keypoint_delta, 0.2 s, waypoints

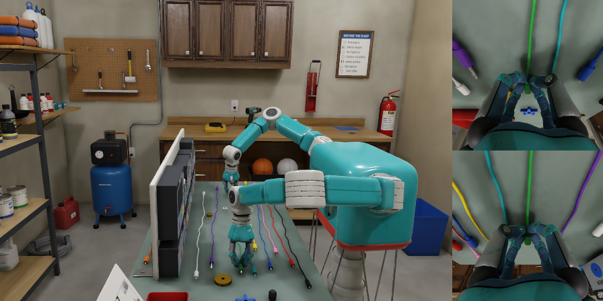R 31 602 1595, -2 98 21, -74 -15 65, 9, tips 0 -8 122, 8 0 122, 0 15 123, -14 0 123. L 55 601 951, -1 98 -20, 69 15 71, 8, tips 0 6 121, 8 0 122, 0 -15 123, -14 0 123. Base. Camera 626, 0 24 97, 100 -2 0

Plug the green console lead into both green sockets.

R510434476483499509492502490t500511493i483500489m500481490r518500490 L515427525475500502481502520t500491495i485500490m500519489r518500490
